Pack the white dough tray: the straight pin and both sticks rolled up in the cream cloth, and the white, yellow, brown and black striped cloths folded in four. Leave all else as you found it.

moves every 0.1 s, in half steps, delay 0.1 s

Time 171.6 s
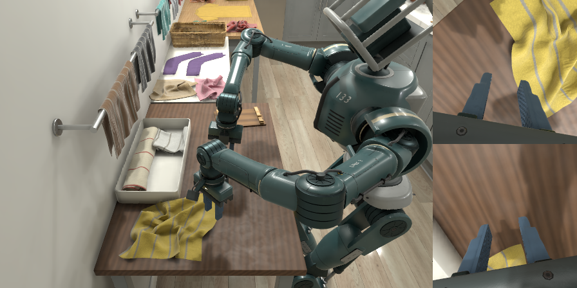C538 R507690468496600500598504483036e531612537 L498686403500600500431500572034e549615349

hold
hold
hold
hold
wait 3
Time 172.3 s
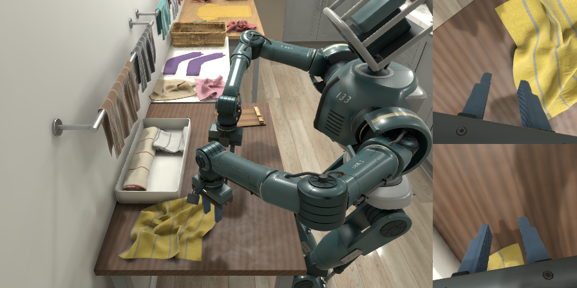C538 R507690468496600500599504483036e531612536 L498686402500600500429500571034e549615349

R499502490 L496504491500492500500
R498504476500500498500 L489506480500482500500
R497508464 L484512471500474500500
R495512456500502498500 L483516465500468500500
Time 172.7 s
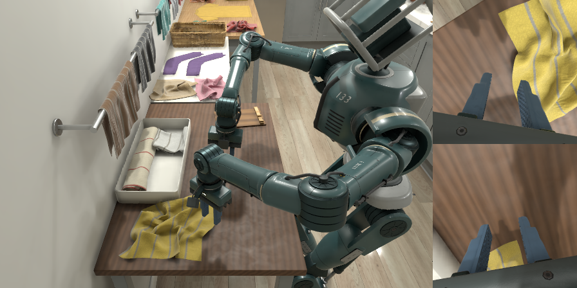C538 R507691463497600500599503483036e530613532 L496687399500600500422500562034e549616348

R495514454500502498500 L481520464500464500500
R495518456 L479522466500464502500
R494520460501500498500 L481526472500464502500
R493522463 L481528474498466500500
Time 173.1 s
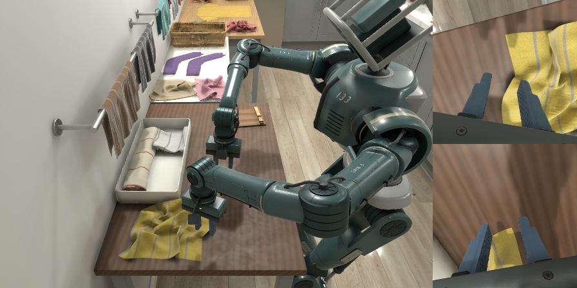C538 R505695454499600500598501482036e528617523 L492692392500600501408500539034e550619347

R491524465500502498500 L482530476498466500500
R490526468 L481532480500466500500
R491530471e499518463 L481536482500466502500e488510509
R489534474 L482540486500466500500
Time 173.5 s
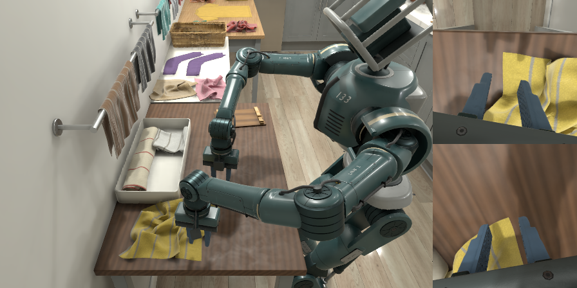C538 R504700447500600500598500481036e527621514 L488699387500600500401500514034e548621349

R491530480 L487532489500472500500
R493520487 L490524494500482502500
R497510495
L500502498500498500500
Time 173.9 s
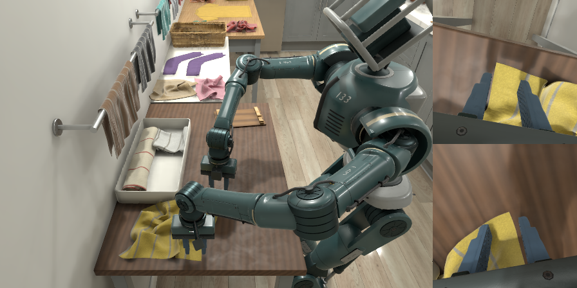C538 R502705444500600500598500481036e527624510 L485705385500600500400500500034e547624350

L500500500
hold
R500500500
R498504499500496500500 L500504500
R497510497500492500500 L500510500
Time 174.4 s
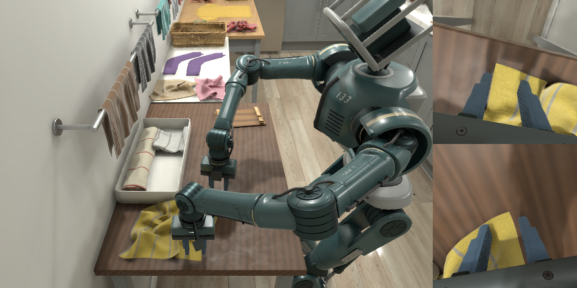C538 R502705444500600500598500482036e527625510 L485705385500600500400500499034e547624350

R494516493500490500500 L500516500
R494520493500488500500 L500520500
R495516495500490500500 L498516500
R495510495500492500500 L498510500
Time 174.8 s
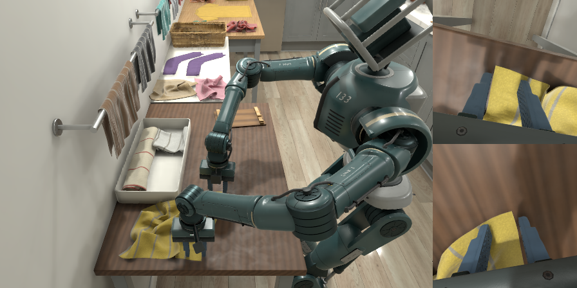C538 R501709442500600500599500489036e527627508 L485708385500600500400500499034e546626351

R497506497
hold
hold
R504506499500500498495 L502504500500500500495
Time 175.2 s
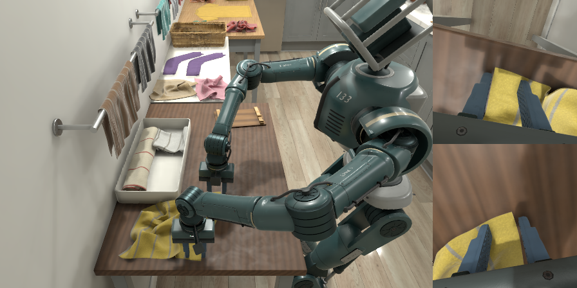C538 R500709442499600500600501492036e527628508 L485708386500600500400500499034e546626351

R506506499500500498491 L504504499500500500490
R508506500 L506504499
R508506500500500498494 L508504498500500498497
R508506500
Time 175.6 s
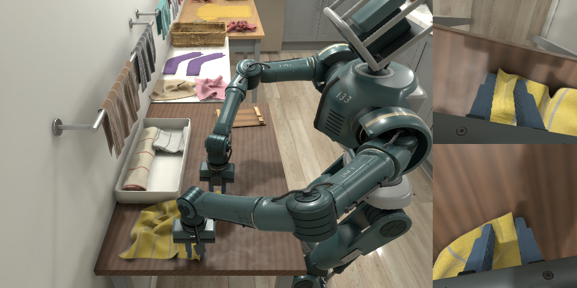C538 R501709442499600500600501492021e527627508 L486708385499600500400499500021e547625350

R508506500501500498496 L506504500500500498495
R508506500 L508504500
R508506500500500498495 L508504500500500498496
R510506499 L508504498
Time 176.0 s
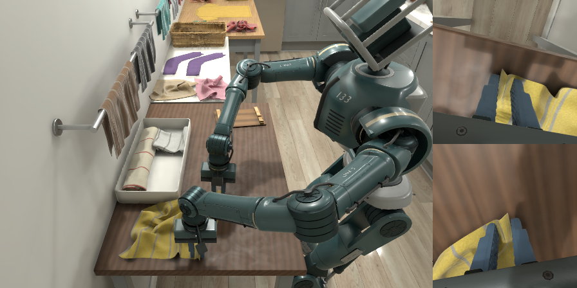C538 R502709442499600500600501492013e527627508 L487708386500600500400500500013e547625350

R510506499500500498494 L508504498500500500494
R510506499501500498494 L510504498500500500494
R513506501501500498495 L510504499500500498495
hold
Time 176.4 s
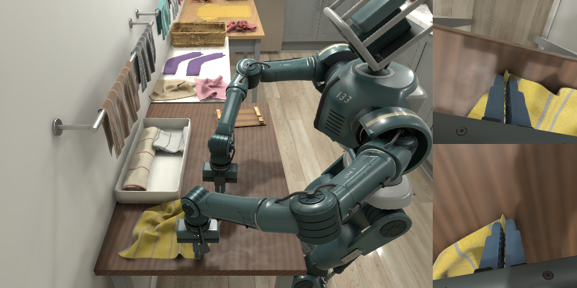C538 R504709441500600500600500492002e527627508 L489708386500600500400500500002e548625349

hold
hold
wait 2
R505488503 L508488500
R506470507500500500500 L515468500
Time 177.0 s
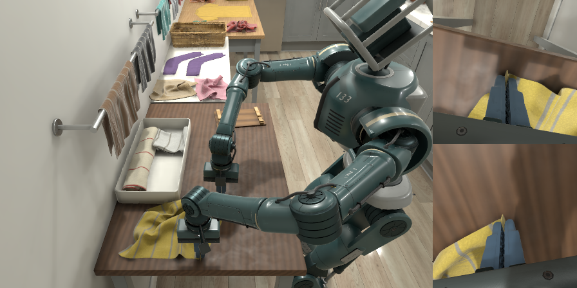C538 R505708442500600500600500492002e527626509 L489708386500600500400500500002e548625348

R507446511500498500500 L521444503
R512432514 L528432505
R516430515500496500500 L535432508502500500500
R519434518 L540434511
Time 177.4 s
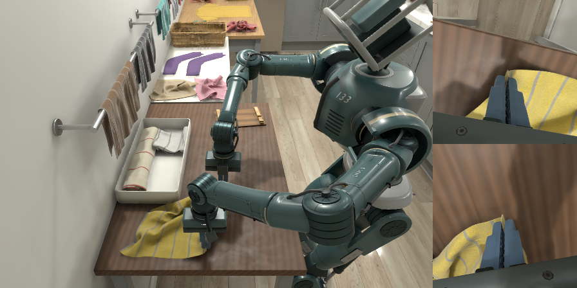C538 R507695444500600500600500494002e527618514 L495695386500600500400500500002e554619344

R523436519500498500500 L545436513e530466480
R528438520 L548438517e529468482
R528438522500498498500 L548440519
R529440524501496498500 L546440519
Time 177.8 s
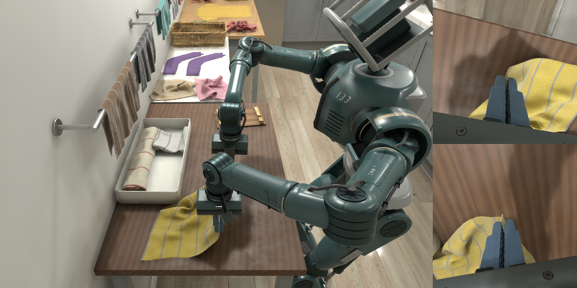C538 R512682449500600500600500495002e529610521 L505681390500600500400500500002e560613340

R529438526e514456532 L543438522
R528436528500498500500 L539436525
R524436531500498500500 L538436528
R525436533500498500500 L535436530
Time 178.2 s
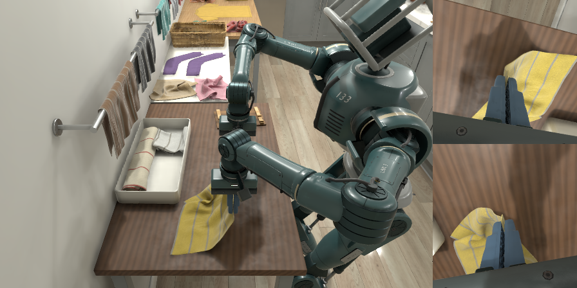C538 R518668455500600500600500497002e532601528 L514667395500600500400500500002e563608338

R525436535500498500500 L531436533
R524438537500498500500 L530438538
R525440541 L531440542
R524444546502496500500 L530442544e495462520
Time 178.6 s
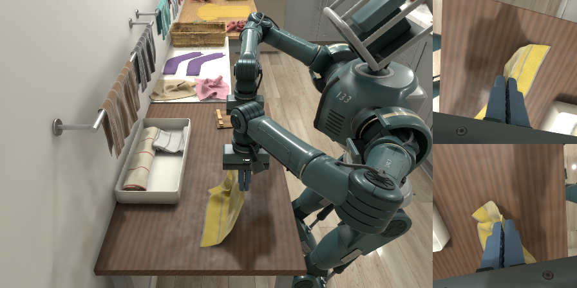C538 R523655463500600499600500499002e537595538 L520654403500600500400500500002e563603340

R525448549 L531446550
R526452553 L530452554
R523460560e535484557 L530460561
R522466564 L529466565
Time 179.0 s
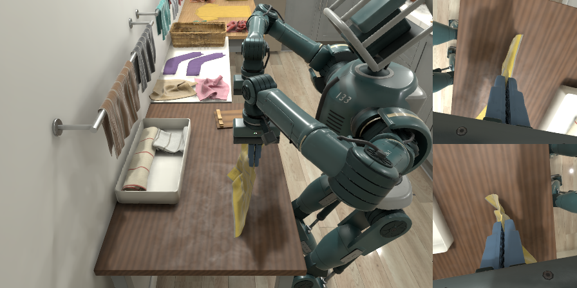C538 R528644474499600500600501500002e544591549 L527643414500600500400500500002e560595347

R522472571 L526470570
R520476569 L521476569
R514484554 L516484556
R509492535 L509492537
